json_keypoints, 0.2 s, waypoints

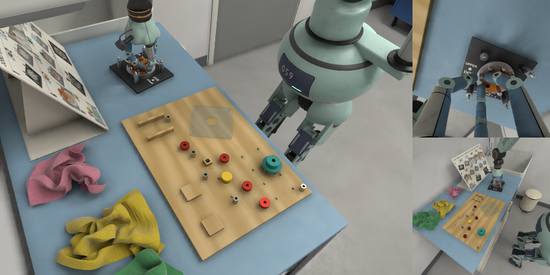R 476 -218 53, 0 0 -100, 1 -100 0, 16, tips 0 -16 146, 14 8 146, -14 8 146. Base. Camera 739 479 606, -38 -52 -77, -85 53 6
{"arm": {"points": [476.7, -217.4, 173.3, 476.2, -199.8, 53.3, 476.4, -235.5, 53.3], "thumb": [0.0, -15.9, 146.3], "index": [13.8, 7.6, 146.3], "middle": [-14.0, 7.6, 146.2]}, "base": [0.0, 0.0, 0.000]}

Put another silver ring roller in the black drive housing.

{"arm": {"points": [476.2, -216.6, 185.3, 475.6, -196.1, 65.3, 475.9, -237.5, 65.3], "thumb": [0.0, -18.4, 146.2], "index": [16.6, 9.5, 146.3], "middle": [-15.8, 9.5, 146.2]}}
